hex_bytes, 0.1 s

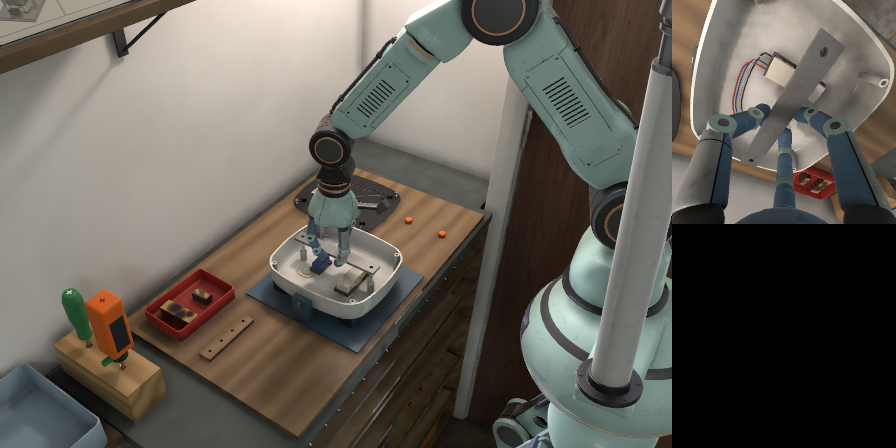R -5 783 921, 0 100 0, -58 0 -82, 28, tips 0 -26 149, 17 11 150, -17 11 150. Base. Camera 892, 0 61 79, 100 0 0

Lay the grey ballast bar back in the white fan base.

8037FF819800800800E78800800800800800800800800800800800800
